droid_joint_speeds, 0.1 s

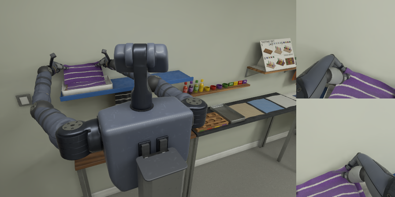R joints 90 -1 -69 35 32 -28 103, 859 51 1449, 56 72 -42, 83 -50 26, 0, tips 14 41 125, 16 53 126, 6 45 62, -10 43 56, -22 42 51. L joints 82 27 -46 39 79 -32 37, 863 259 1450, 54 -73 -41, -84 -48 -26, 0, tips 15 -40 125, 16 -52 126, 7 -45 63, -10 -43 56, -22 -42 51. Torso joints 928. Base. Camera -455 174 1816, 83 -32 -45, -37 -93 -1

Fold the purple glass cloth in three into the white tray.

[-0.07, -0.07, 0.01, -0.11, -0.25, 0.11, 0.18, 0.99, 0.000, 0.000, 0.000, 0.000, 0.000, 0.000, 0.000, 0.000, 0.000, 0.000, 0.000, 0.000, 0.000, 0.000, 0.000, -0.05, -0.05, 0.04, -0.08, 0.04, 0.14, -0.18, 1.00, 0.000, 0.000, 0.000, 0.000, 0.000, 0.000, 0.000, 0.000, 0.000, 0.000, 0.000, 0.000, 0.000, 0.000, 0.000, 0.000, 0.000, 0.000, 0.00]
